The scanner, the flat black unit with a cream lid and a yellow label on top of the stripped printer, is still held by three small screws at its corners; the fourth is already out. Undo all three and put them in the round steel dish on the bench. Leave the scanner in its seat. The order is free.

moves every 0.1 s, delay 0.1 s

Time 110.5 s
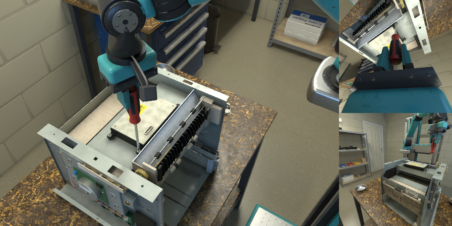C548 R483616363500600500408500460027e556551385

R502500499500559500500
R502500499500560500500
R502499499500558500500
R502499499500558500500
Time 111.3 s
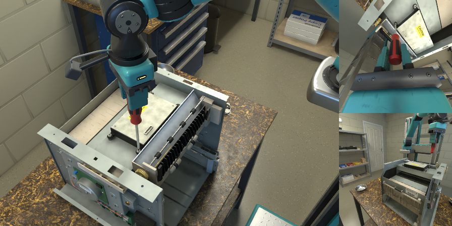C548 R484616362500600500471500596027e557550384

R499500498500559500500
R499500498500559500500
R499500498500558501500
R498499499500559501500
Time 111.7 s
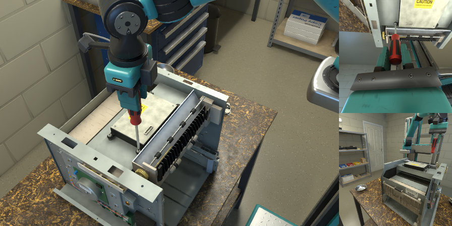C548 R484616361500600500552500586027e557551384

R498499499500560500500
R498500500499560500500
R498500500500559500500
R498500501500559500500
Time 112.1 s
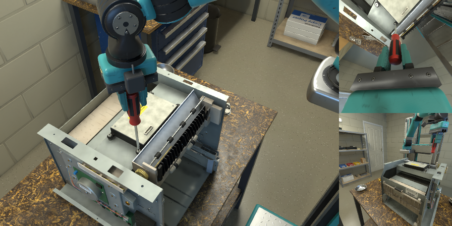C548 R483616361500600500598500518027e556551384

R498500501500560500500
R499500502500559500500
R499499501500556500500
R499500501500535500500
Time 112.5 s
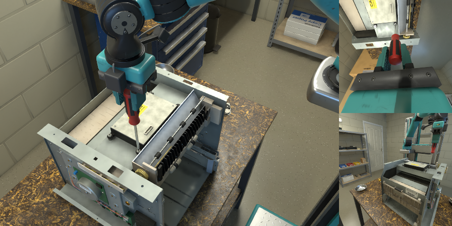C548 R482616362500600500578500438027e556552384

hold
R500501500500502500500
R500502499
R500504500
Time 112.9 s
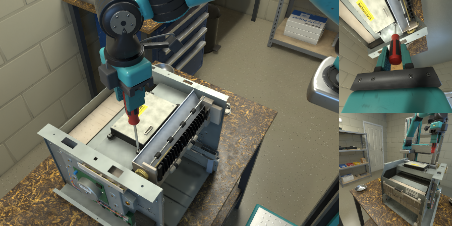C548 R482617362500600500564500423027e555552384

R500505500
hold
hold
R500502500
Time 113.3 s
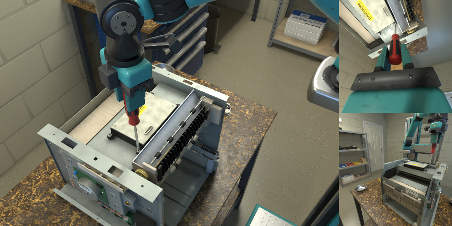C548 R482617362500600500564500423027e555552384

R500499500
hold
R500499501
R500500501500501500500
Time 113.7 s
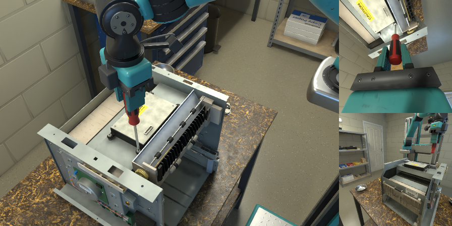C548 R482616362500600500564500423027e555552384

R500502500
R500503500
R500504500
hold
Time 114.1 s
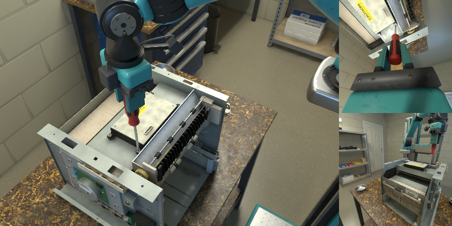C548 R482617362500600500563500422027e555552384

hold
hold
R501503499500476500500
R501503498500453500500
R502503498500442500500
